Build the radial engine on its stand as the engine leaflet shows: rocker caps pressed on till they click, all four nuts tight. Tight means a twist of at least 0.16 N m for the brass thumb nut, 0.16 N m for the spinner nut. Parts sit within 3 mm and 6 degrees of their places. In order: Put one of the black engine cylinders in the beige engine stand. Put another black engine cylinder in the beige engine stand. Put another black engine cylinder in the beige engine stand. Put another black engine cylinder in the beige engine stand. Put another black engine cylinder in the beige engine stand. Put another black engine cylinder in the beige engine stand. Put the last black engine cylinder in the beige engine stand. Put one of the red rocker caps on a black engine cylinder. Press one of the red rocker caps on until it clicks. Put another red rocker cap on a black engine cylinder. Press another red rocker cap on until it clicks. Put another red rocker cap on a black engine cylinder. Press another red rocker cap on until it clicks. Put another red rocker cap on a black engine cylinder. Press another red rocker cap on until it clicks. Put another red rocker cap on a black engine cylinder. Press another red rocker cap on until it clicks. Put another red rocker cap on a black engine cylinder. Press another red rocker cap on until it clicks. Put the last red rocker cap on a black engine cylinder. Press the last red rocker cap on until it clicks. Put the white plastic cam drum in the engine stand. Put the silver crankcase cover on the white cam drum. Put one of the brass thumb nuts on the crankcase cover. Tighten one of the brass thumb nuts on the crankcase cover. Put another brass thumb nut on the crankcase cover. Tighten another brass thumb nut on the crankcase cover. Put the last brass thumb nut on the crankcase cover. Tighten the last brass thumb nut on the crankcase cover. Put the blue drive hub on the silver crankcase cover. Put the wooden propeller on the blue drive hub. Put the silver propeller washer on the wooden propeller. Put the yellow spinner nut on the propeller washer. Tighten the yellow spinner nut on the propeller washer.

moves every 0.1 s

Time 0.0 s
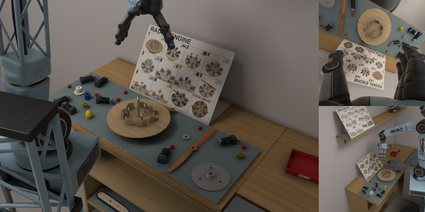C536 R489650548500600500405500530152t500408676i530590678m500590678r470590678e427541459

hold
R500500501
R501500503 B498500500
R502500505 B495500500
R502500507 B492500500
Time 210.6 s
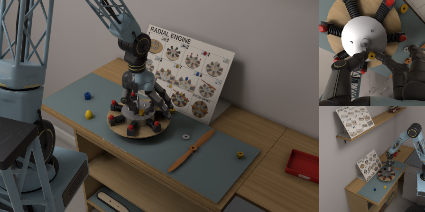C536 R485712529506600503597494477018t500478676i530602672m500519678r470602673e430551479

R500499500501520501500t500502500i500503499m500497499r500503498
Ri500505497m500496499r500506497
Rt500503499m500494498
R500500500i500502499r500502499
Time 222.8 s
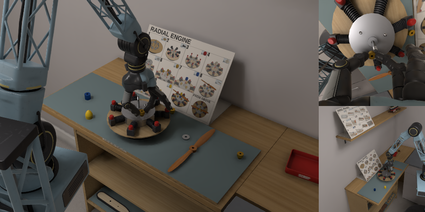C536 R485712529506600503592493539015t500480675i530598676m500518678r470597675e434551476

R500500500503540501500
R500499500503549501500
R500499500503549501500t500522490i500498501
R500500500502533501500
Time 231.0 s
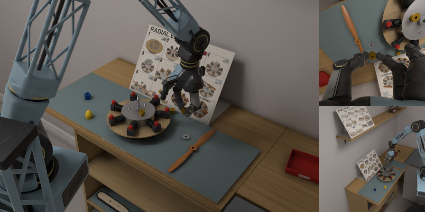C536 R521699518497600506446493584017t500480676i530595676m500520678r470596676e458552457

R444475526500496501500
R444475526500496501500
R444476526500495501500
R443477526500495501500
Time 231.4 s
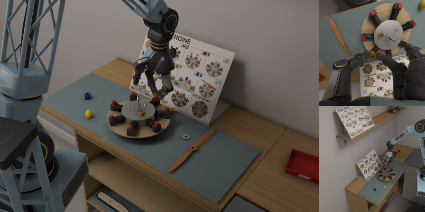C536 R497688528497600506441493580017t500480676i530595676m500520678r470596676e442546455

R445482526500496501500
R449502523500496502500
R457524520500496502500
R474544513
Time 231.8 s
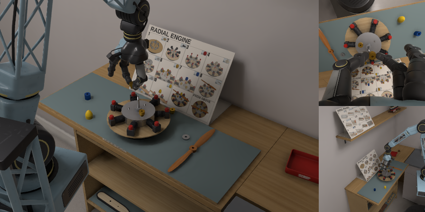C536 R475688538496600505436493577017t500481676i530595676m500520678r470596676e436545456

R490552506
R498545501
R501531499
R500515499
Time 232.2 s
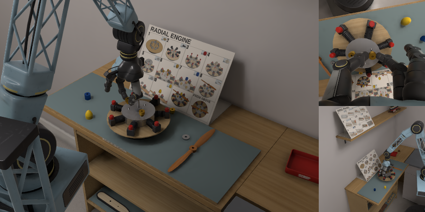C536 R473707539495600505436493577017t500481676i530595676m500520678r470596676e445550467

hold
hold
hold
R501502500500500499500
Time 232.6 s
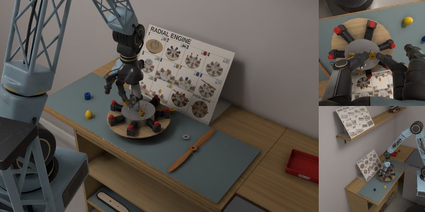C536 R473708539495600506436493576017t500481676i530595676m500520678r470596676e446550467

R501505500
R500505500
R500504500
R500503500
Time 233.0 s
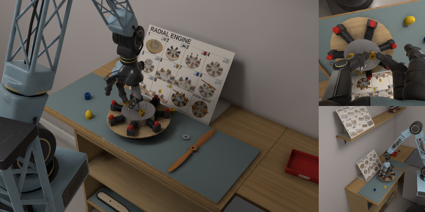C536 R473710539496600505436493577017t500481676i530595676m500520678r470596676e447551468

R500504500
R500504500
R500504499500503500500
R499502499500518500500
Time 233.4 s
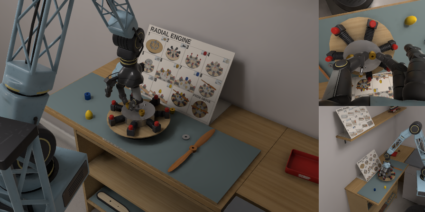C536 R473711539496600505437493577017t500481676i530595676m500520678r470596676e447552470

R499501500500535500500
R499501500500543500500
R499501500500544500500
R499501500500543499500
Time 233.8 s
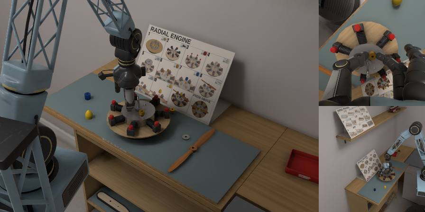C536 R473711539499600507488493599017t500481676i530595676m500520678r470596676e441551472

R499501500500543499500
R499501500500543500500
R499501501500543500500
R499501501500543500500
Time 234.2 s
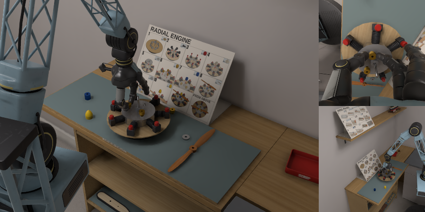C536 R472712539503600506549493587017t500481676i530595676m500520678r470596676e435550475

R499500501500543499500
R500501501500537499500
R500501500500520500500
R500500500500506500500
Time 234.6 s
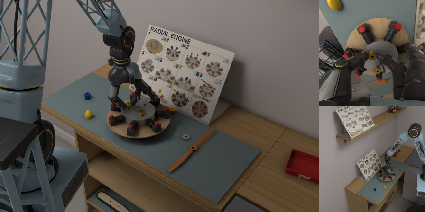C536 R472711539506600503584493553017t500481676i530595676m500520678r470596676e429551478

hold
hold
R500501500500499500500t500507497m500489496
R501501500500496500500t500501500m500498500
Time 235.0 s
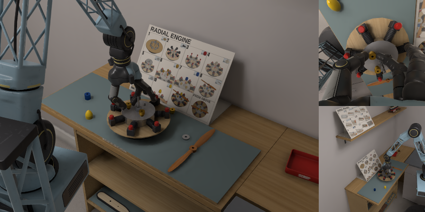C536 R472711539506600503584493553017t500480676i530595676m500520678r470596676e429551478

R501501500501485501500t500499500m500501500
R501502501502473503500
R502502500502465503500t500499500m500501500
R502501500500460500500t500499500m500501500
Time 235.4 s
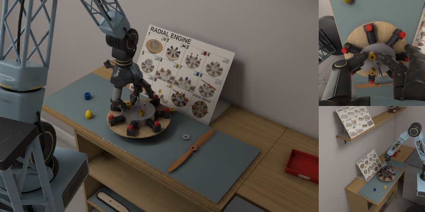C536 R472712539502600507562494578020t500478676i530595676m500522678r470596676e435551476

R500499501500456498500t500497500m500503500
R500499501500454497500m500503500
R501500500500455497500t500497499m500502500
R501500500499455497500t500499499m500499500
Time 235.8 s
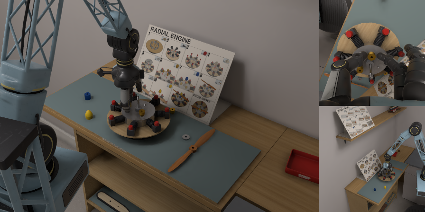C536 R472712539501600507501493600026t500475676i530595676m500524678r470596676e440551473

R500500500499455497500t500502500i500530481m500496500r500529481
R500500500499455497500t500503500i500529481m500496499
R500500500500464498500t500510497i500518488m500487495r500518488
R500500500500482499500t500516494i500497502m500478490r500499500
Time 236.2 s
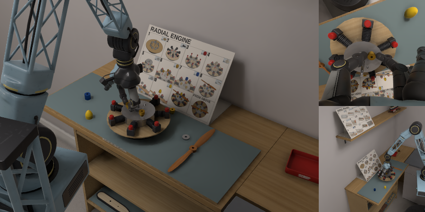C536 R472712539501600507442495582019t500477676i530621660m500519677r470621660e444551470

R500500500500505501500t500515494i500492506r500492506
R500500500500529502500t500510497i500492506m500487496r500492506
R500499500501544503500i500492505m500487496r500492505
R499499500501549503500i500492505r500492505
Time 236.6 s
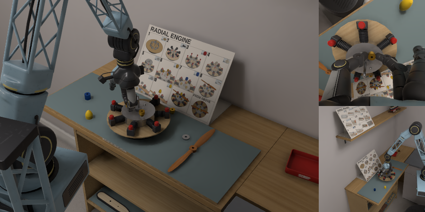C536 R472712539501600507471494596016t500479675i530612667m500518677r470612667e442551472

R500500500501550503500i500492505m500487496r500492505
R500500501500549503500t500508497i500492505m500489496r500492505
R500499501500549503500t500507498i500492505m500491497r500492505
R500500500501549503500t500506498i500491504m500492497r500493504
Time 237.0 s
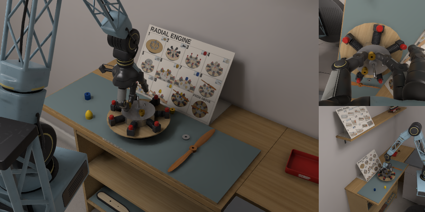C536 R473712539501600506543494590017t500479675i530602673m500518677r470602673e437551475

R499500500501548503500t500506498i500493503m500493498
R499500500501540503500t500503499i500498501m500496499r500499500
R500500501500522502500t500501500i500504498m500499500r500502499
R500500500500499500500t500499500i500505498m500500499r500503498
